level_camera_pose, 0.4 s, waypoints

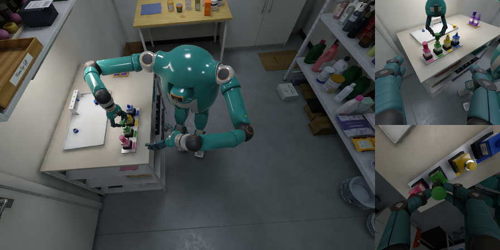R -439 863 555, 1 100 0, 45 0 89, 20, tips 0 -18 145, 12 18 146, -12 19 146. L -188 776 417, -77 47 43, 52 8 85, 126, tips 0 75 145, 12 -74 147, -12 -74 147. Base. Camera 1874, -4 85 52, 100 5 0
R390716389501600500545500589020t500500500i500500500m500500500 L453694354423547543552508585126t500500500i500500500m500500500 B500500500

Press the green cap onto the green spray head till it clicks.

R390721389501600499545500589005t500519492i500483494m500484494
